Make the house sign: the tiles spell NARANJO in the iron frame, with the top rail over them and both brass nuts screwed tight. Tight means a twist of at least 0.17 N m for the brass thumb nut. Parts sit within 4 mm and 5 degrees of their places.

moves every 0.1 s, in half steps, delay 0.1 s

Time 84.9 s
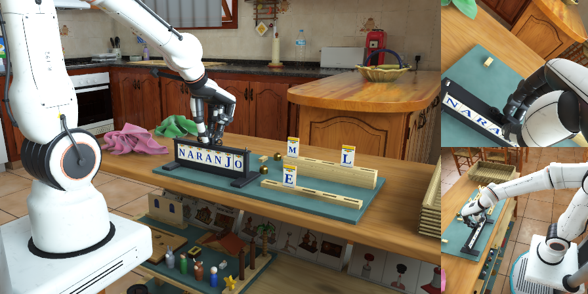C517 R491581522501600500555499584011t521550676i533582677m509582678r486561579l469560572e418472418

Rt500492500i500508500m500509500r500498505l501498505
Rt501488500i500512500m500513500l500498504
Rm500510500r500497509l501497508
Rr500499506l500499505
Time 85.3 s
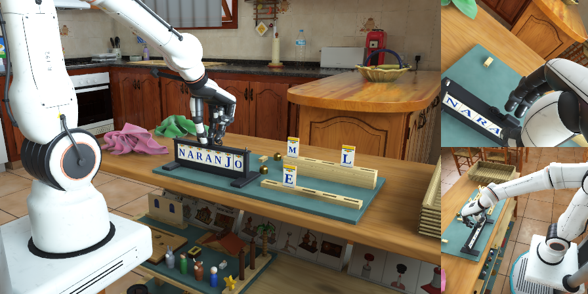C517 R491581522501600500555499584032t521540676i533593677m509593678r486559584l469557576e418472418

Rr500500505l500500504
Rr500500503l501500502
Rr500500503l501500502
Rl501500502
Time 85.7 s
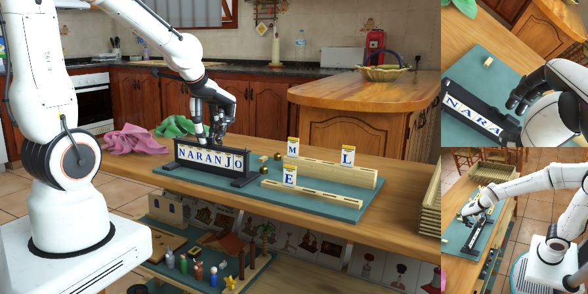C517 R491581522501600500555499584037t521537676i533595677m509596678r486558591l469556582e418472418

R501488498r500499502l500500502
R501466498l500499502
R516452508500498500500r500499501
R547454523500494500500
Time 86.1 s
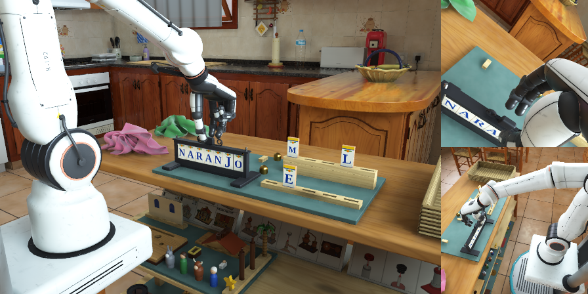C517 R492576522502600500555499584037t521537676i533595677m509596678r486557593l469556584e417472417

R573470538499490502500
R589486546499488502500
R594496548502488501500
R597500547502490501500
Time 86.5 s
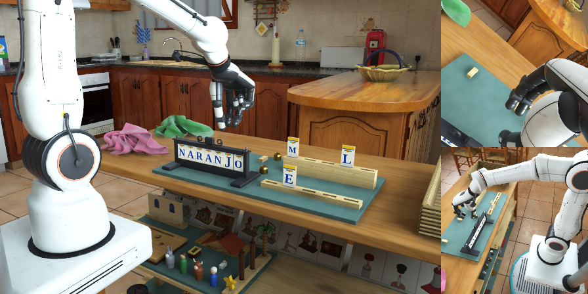C517 R508571531500600499548501588037t521537676i533595677m509596678r486557594l469555585e426472427

R595502546502490501500
R595506546503490499500
R594508548504490497500
R594508548502490496500
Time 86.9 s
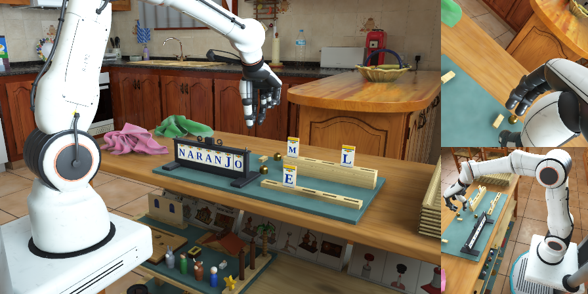C517 R528572541499600499540501591037t521537676i533595677m509596678r486557594l469555585e444477442

R587520545502490496500
R576540537504492497500
R552554525504494497500
R523554511
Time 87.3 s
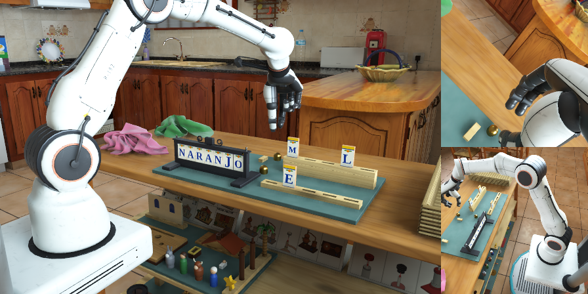C517 R546579550499600499533502594037t521537676i533596677m509596678r486557594l469555585e460487454

R504536502
R497516496
hold
hold
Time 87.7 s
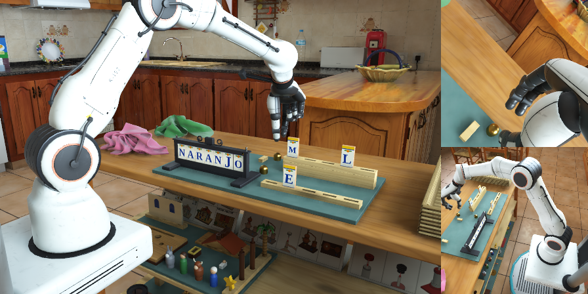C517 R548586551500600500533500594037t521537676i533596677m509596678r486557594l469555585e464490456

hold
R497522501
R497544501
R496560498
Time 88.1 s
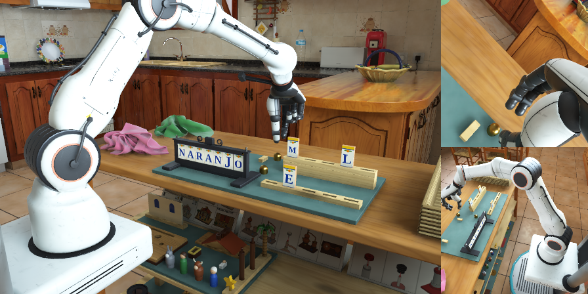C517 R548589551500600500533500594037t521537676i533596677m509596678r486557594l469555585e464490456

R498560499
R498552499
R498542499
R499522497
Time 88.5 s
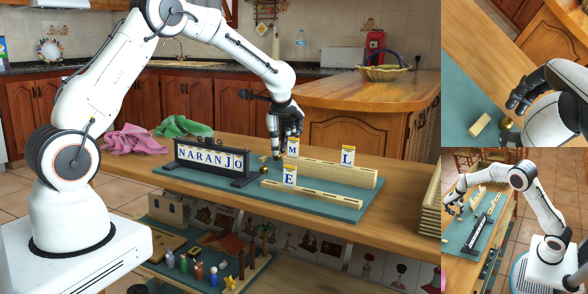C517 R547601551500600500533500594037t521537676i533596677m509596678r486557594l469555585e467493459

R499506497
hold
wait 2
Rt500501500i500499500m500497500
Rt500504500i500497500m500495500
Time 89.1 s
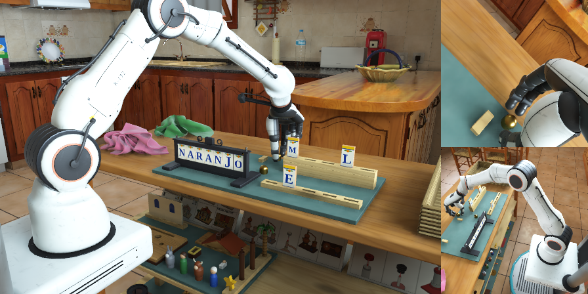C517 R548603551500600500533500594037t521537676i533596677m509596678r486557594l469555585e468494459

hold
Ri500497500m500495500
Rt500503500i500497500m500495500
Ri500497500m500495500
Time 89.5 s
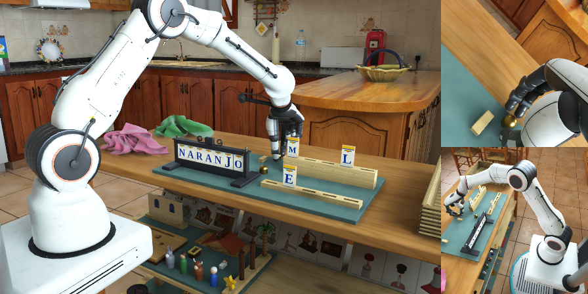C517 R548603551500600500533500594029t522541676i533592677m509590678r486557594l469555585e468494459

Rt500503500i500497500m500495500
Rt500503500i500497500m500495500
Rt500503501i500497501m500495500
Rt500499500i500497500m500500499
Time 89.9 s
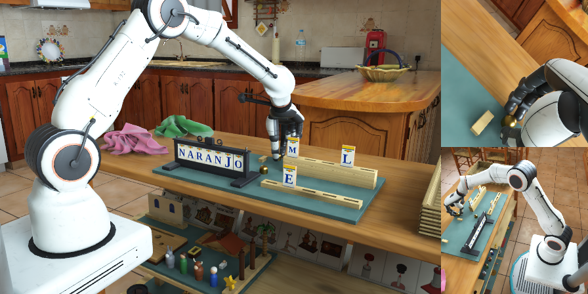C517 R548603551500600500533500594021t522544676i533588678m509584678r486557594l469555585e468494459

Ri500495500m500501499
Ri500495500
Ri500496500
Rt500503500i500500499m500499500
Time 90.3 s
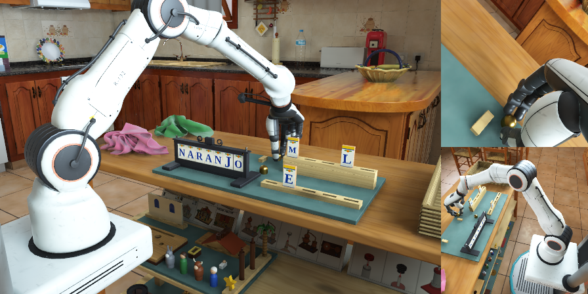C517 R548603551500600500533500594020t522543676i534584678m509585678r486557594l469555585e468494459

Rt500507499i500499499m500498499r500500497l501501498
Rt500506499r500500496l501501496
R498494499i499497499m500498499r500500496
R498474499t500506499i499496499m500497499r500500496l501501496
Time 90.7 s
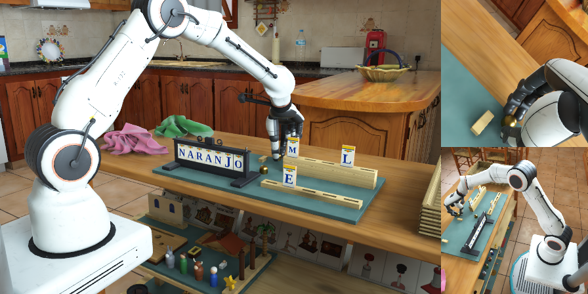C517 R548603551500600500533500594018t522545676i534584678m509584677r486557591l470556582e468494459

R498446499t500507498m500496499r500500496l501501497
R498414499t501508498i499496499r500501496l501501497
R498392499r500501496l500501497
R495384497499494502500t501509497i499495498m500495498r499501496l500500497
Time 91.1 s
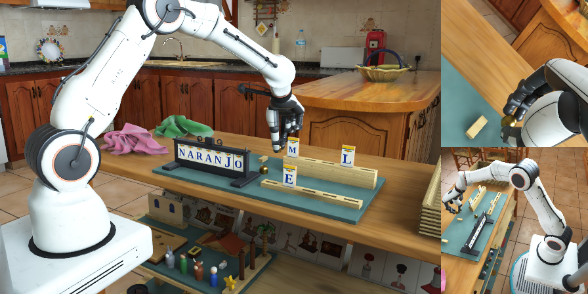C517 R547593551501600500533500594017t521545676i534583678m509584678r486557586l470557578e465491457

R485392495499486502500t501510497i499494498r499501496l500501497
R449426491500482500500t501511497i499493498m500494497l500501497
R410462488500480500500r500502498
R389486486499480502500l500501498
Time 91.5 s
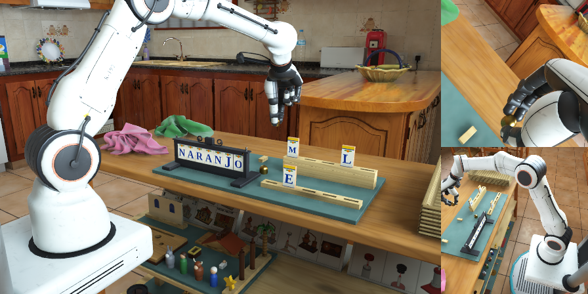C517 R540571550501600501524499597016t522545676i533583678m509583677r486559581l469559573e456484451

R385494484499480502500r500502499
R384500483499480502500
R385500484498480504500
R386500482498480504500
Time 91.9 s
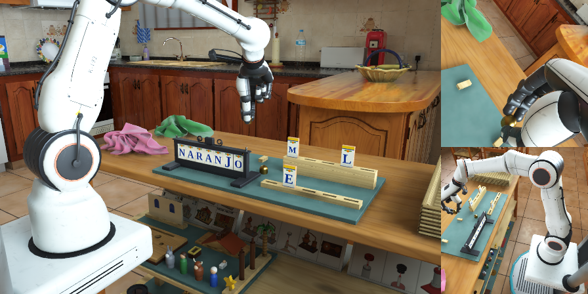C517 R519570547502600501511499599016t522545676i534582678m509583677r486561580l469560572e446478445

R386500482498480504500
R384500483499480502500
R384500483499480502500
R386500482498480504500
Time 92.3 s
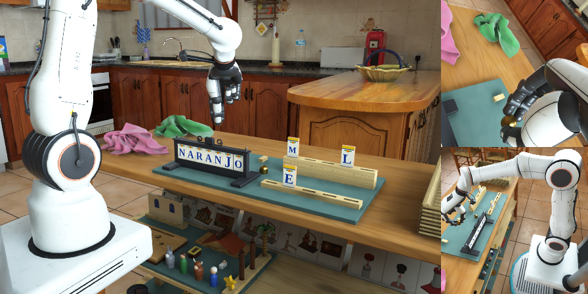C517 R495570544501600501497499600016t522545676i534582678m509583677r486561580l469560572e434474437

R386500482498480504500
R401502485499482502500
R418508487499484502500
R448520493
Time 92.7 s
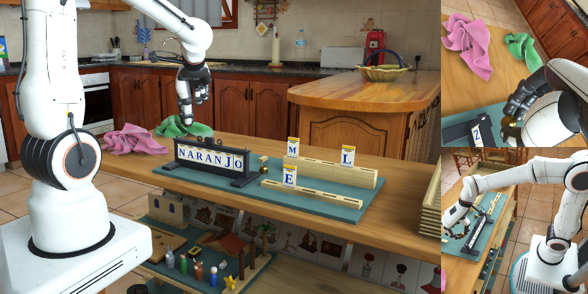C517 R471570541502600501483500599016t522545676i534582678m509583677r486561580l469560572e426472428

R479530497
R495522497
hold
hold
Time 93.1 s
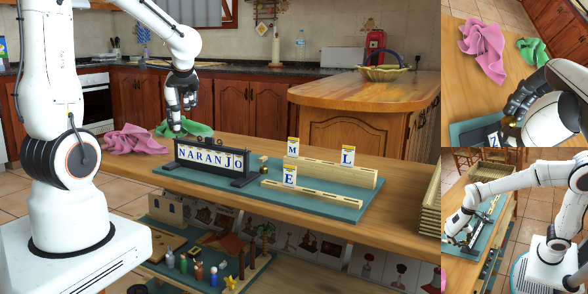C517 R464575540501600500479500598016t522545676i534582678m509583677r486561580l469560572e425472427

R500502500
R500508500
R500510500
R500510500
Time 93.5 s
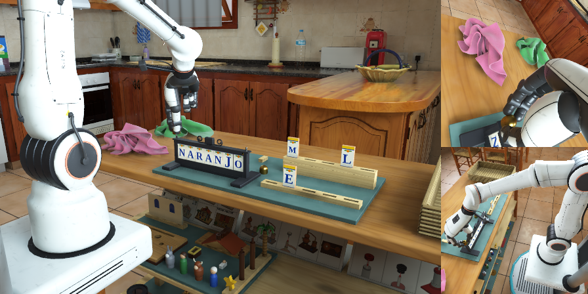C517 R464576540501600500479500598016t522545676i534582678m509583677r486561580l469560572e425472427

R500510500
R499508497
R499504497
hold
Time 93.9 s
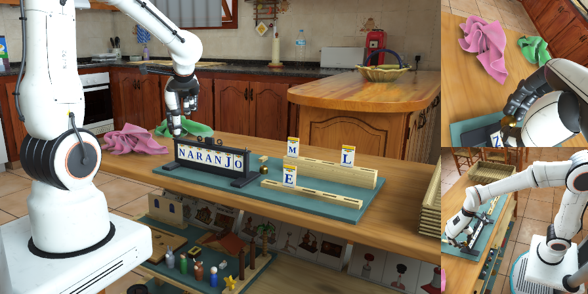C517 R464579540500600500479500598016t522545676i534582678m509583677r486561580l469560572e426472428

hold
R500500500
R500502500500502500500
R500502500502516501500
R499502497502532501500t502513497i499496499m499495499r499501499
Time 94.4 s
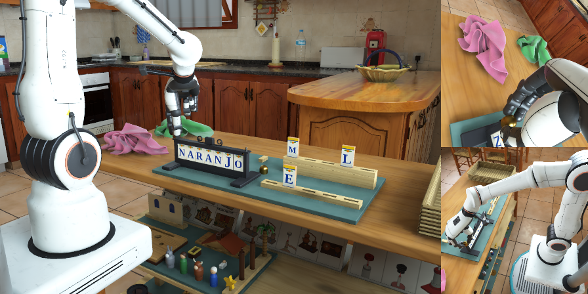C517 R464579540500600500481500598016t521545676i533582678m509582677r486561580l469560572e426472428

R499502497500540500500
R499502497497542501500
R498504499500540500500
R498504499500538500500
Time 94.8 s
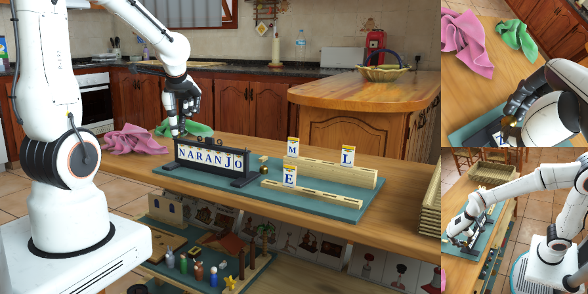C517 R464579540499600500510500599016t521546676i533583678m508583678r485561579l469560572e423472424

R499504497500536500500
R498504499500534500500
R498504499498532499500
R498504499498532499500
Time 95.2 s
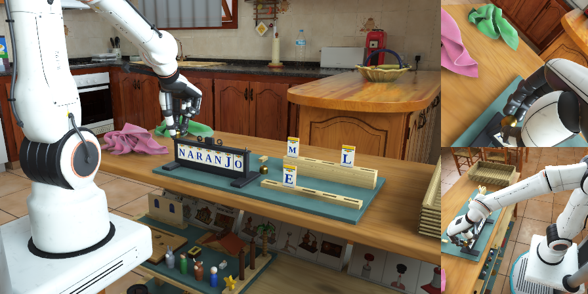C517 R464579540499600500539500592016t521546676i533582678m508583678r485561579l469560572e421472420

R498504499498534499500
R499504497500536500500
R499504497500540500500
R498504499498544499500
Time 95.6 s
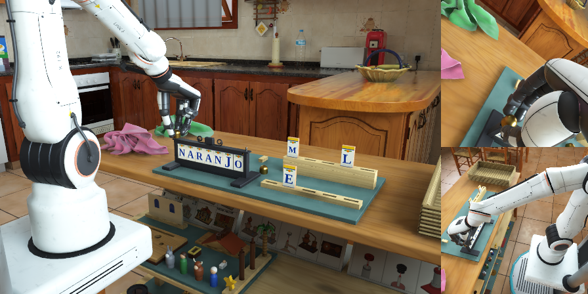C517 R464579540499600501562500578016t521546676i533583678m508583678r485561579l469560572e421472420

R498504499498544499500
R498504499498544499500
R500504500498558499500
R500504500497578501500
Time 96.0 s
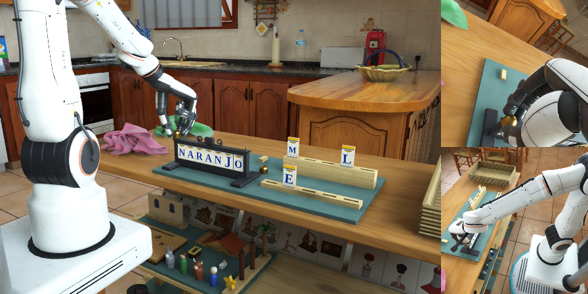C517 R464579540499600501583500556016t521546676i533583678m508583678r485561579l469560572e422472423

R498504499497594501500
R498504499497600501500
R500504500497604501500t502511497i499494498m500494497
R500504500497602501500
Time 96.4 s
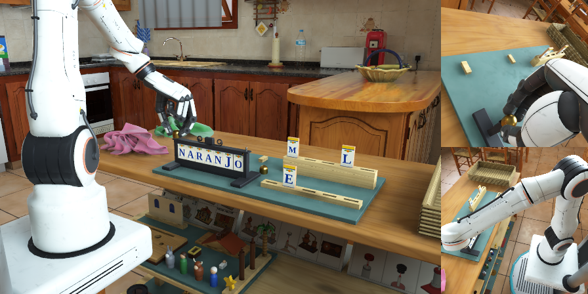C517 R464579540500600502599500489016t522546676i534583678m508583678r485561579l469560572e423473439

R498504499496604503500
R498504499496608503500
R500504500496606503500
R500502500498606504500
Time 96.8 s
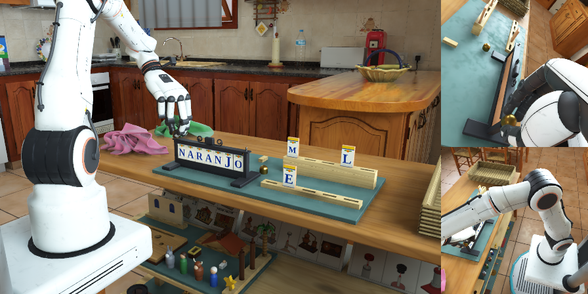C517 R464579540501600501554500416016t522546676i534583678m508583677r485561579l469560572e428484466

R498502499500606504500
R498504499500606504500
R498502499500606504500
R500502500500606504500
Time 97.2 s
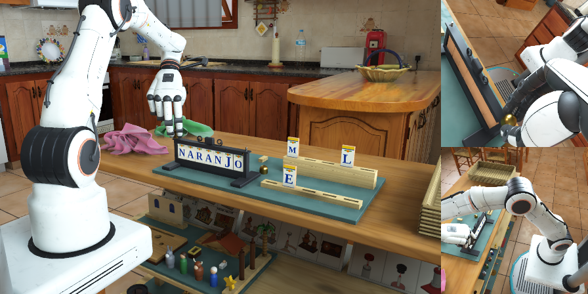C517 R464579540501600500487500401016t523546676i534584678m508583677r485561579l469560572e435490475

R500502500500606504500t499510497i499493498
R498502499503600504500
R498502499503586504500
R498500499503554504500
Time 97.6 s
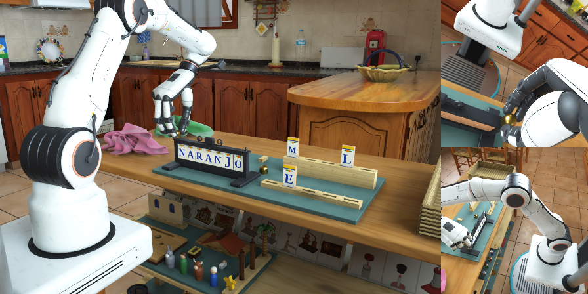C517 R464579540501600499422500438015t522546676i534583678m508582677r485561579l469560572e444492475

hold
R498500499504502502500
hold
hold
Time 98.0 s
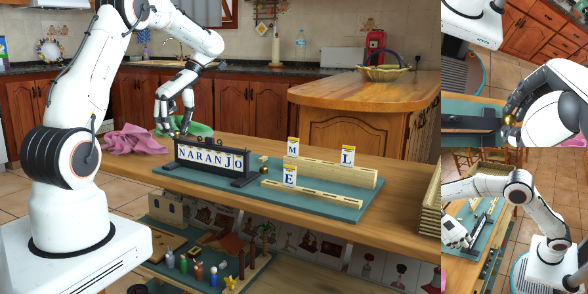C517 R464579540500600499413500450016t522546676i534583678m508582677r485561579l469560572e446490471

R498502499t500508498i499495499m500497499
R498502499502498501500t500502500i500499500m500499500
Rt500499500i500501500m500501500
R498502499500492500500t500499500i500501500m500501500
R499500497500460500500t500498500i500502500m500502500
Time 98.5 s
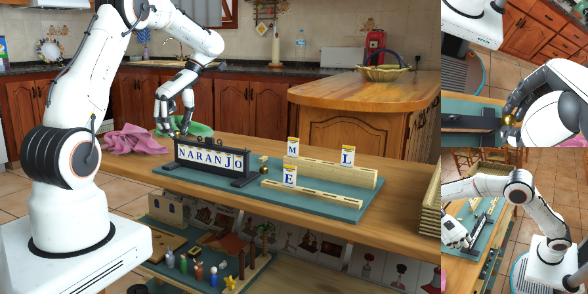C517 R464579540499600500414500449018t522544676i535584678m508583677r485561579l469560572e446490472

R501500498501424498500t500498500i500502500m500503500
R498500499501406498500t500494500i499508500m500508500r500499502l500499502
R498498499499398497500t499493500i499510499m500510500r500498506l500499504
R499498497497394496500t499496500r501495507l502495506
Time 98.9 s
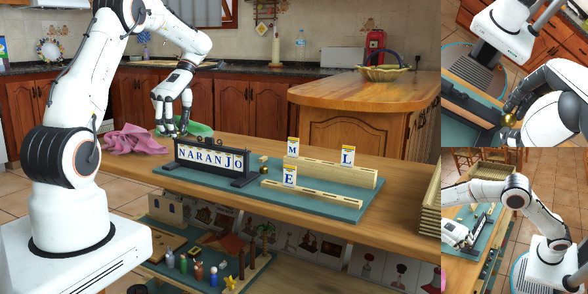C517 R464580540499600501447501415025t522541676i535588678m508587677r485561580l468560572e442492475

R499498497497392496500i500503500r500498508l501498505
R501498498497390496500
R501496498499388497500m500501500r500501505l500500502
R501496498500388496500r500500503l501500502
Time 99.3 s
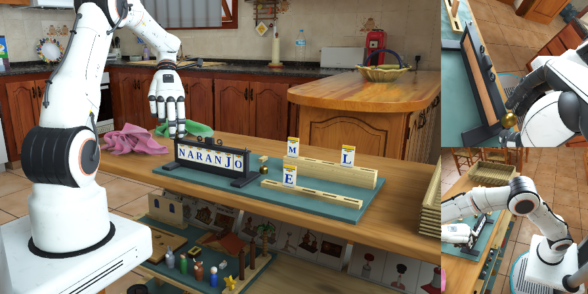C517 R464580540499600501524501403037t521537676i534596678m508595677r486557589l469556579e432488472

R500496496500388496500r500500503l501500502
R500496496502388496500l501500502
R501494498501390498500l500500502
R499494497501390498500l500500502
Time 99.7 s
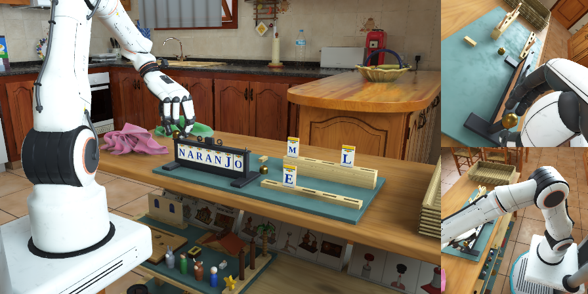C517 R464580540499600500588501453037t521537677i534595678m508596677r486558593l470556582e425478455

R499496497504398497500l500500502
R500496496505404498500
R500494496504414500500l501499501
R502496496503424499500
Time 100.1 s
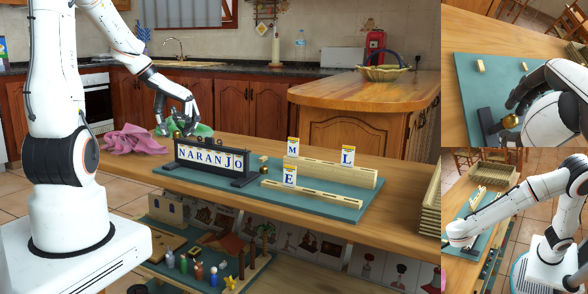C517 R464580540499600499593501537037t521537677i534595678m508596677r486558593l469556584e423472428

R502496496503434499500
R501496498504450500500
R501496498504462500500
R502498496503466499500
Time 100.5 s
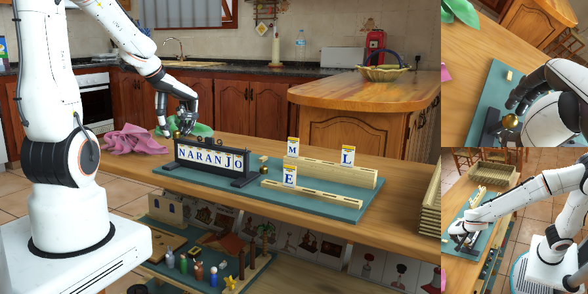C517 R464580540500600499568501573037t521537677i534595678m508596677r486558593l470555584e422472421

R504496497502466501500
R503496499502466501500
R503498499502466501500
R501498498502468501500
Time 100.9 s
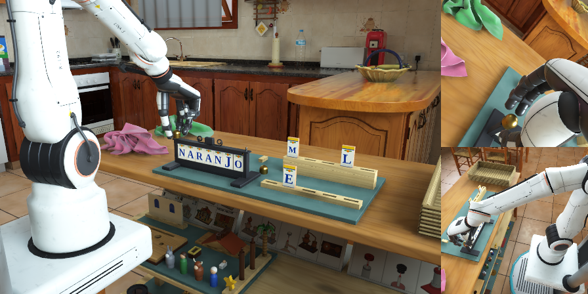C517 R464579540500600499549501587037t521537677i534595678m508596677r486558593l470555584e421472420

R501498498502468501500
R501498498502468501500
R503498499502466501500
R503498499502468501500
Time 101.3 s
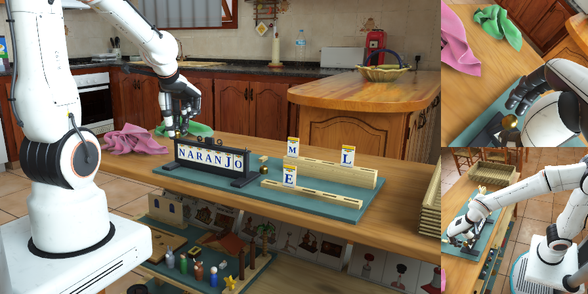C517 R464579540500600500526500597037t521537677i534595678m508596677r486558593l470555584e421472421

R501498498501468503500
R501500498499464502500
R500500500500456500500
R500498500502450501500
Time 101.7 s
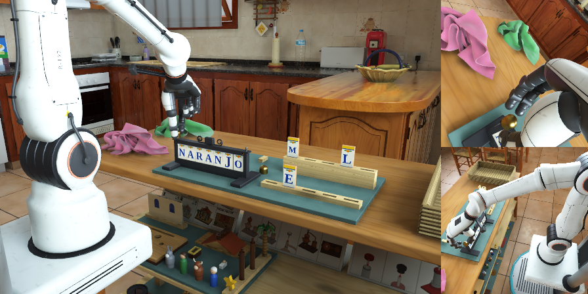C517 R464579540500600500501500600037t521537677i534595678m508596677r486558593l470555584e423472424

R501498498501448503500
R501498498499442502500
R501500498499428502500
R503500499497418501500
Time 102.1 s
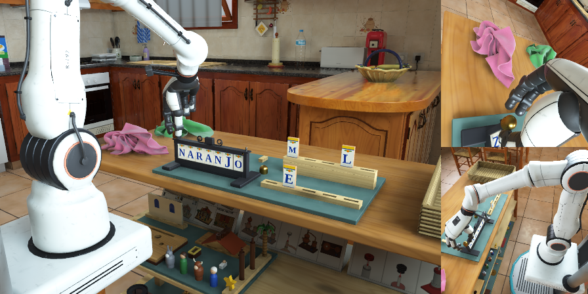C517 R464579540501600501461500592037t521537677i534595678m508596677r486558593l470555584e429473432

R503500499497406501500
R501500498496396503500
R501500498495392502500
R501502498496396500500
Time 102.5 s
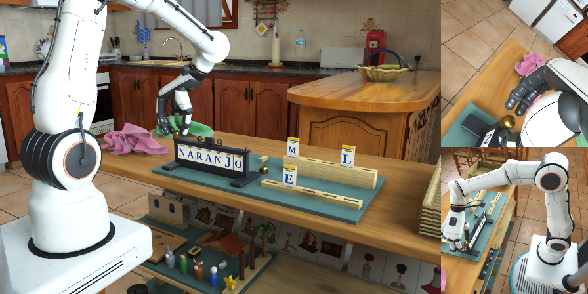C517 R464579540501600502410500545037t521537677i534595678m508596677r486558593l470555584e440478449

R500502500495424502500
R501500498495466502500
hold
hold
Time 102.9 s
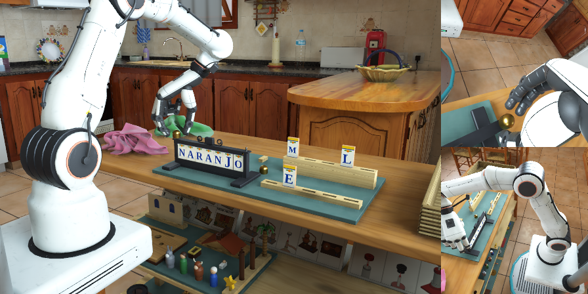C517 R464579541499600502400500491037t521537677i534595678m508596677r486558593l470555584e446485462

R499500497
R499500497498500499500
Rt500503500i500496500m501498501
R502498496t500505500i500495500m501496501
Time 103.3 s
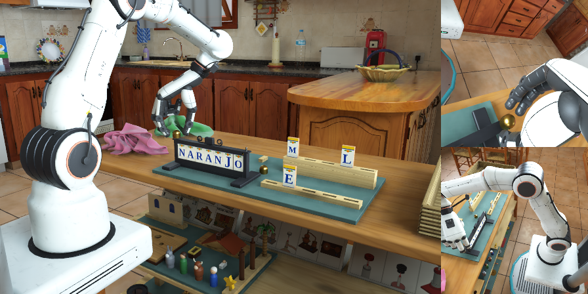C517 R464579540500600500400500491037t521537677i534595678m508596677r486558593l470555584e446485463

R503498495i500494500m500495500
R503498495t500504500i500494500m500494500
Rt500504500i500494500m500494500
Rt500504500i500494500m500495500
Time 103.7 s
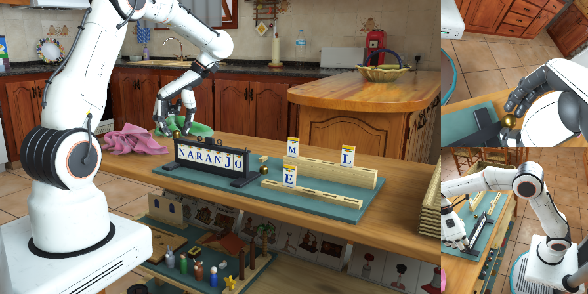C517 R465579540500600500400500491026t522542677i534588678m509590678r486558593l470555584e446485463

Rt500504500i500494500m500494500
Rt500499500i499499500m500494500
Rt500502499i499497499m500499499
Rt500508498i499496498m499498498r500500498l500501498
Rt501513497i499493498m499496497r500500496l501500496
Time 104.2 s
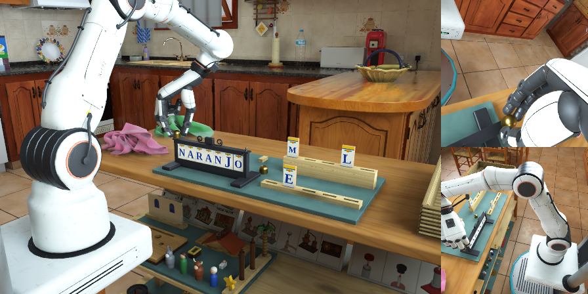C517 R464579540500600500400500491019t522544677i534583679m509584679r486558593l470555584e446485463

Rt501511497i499494498r500500496l501501496
Ri499493498m500495498r500500496l501501496
Rt501510497r500500496l501501496
Rt501511497r500501496
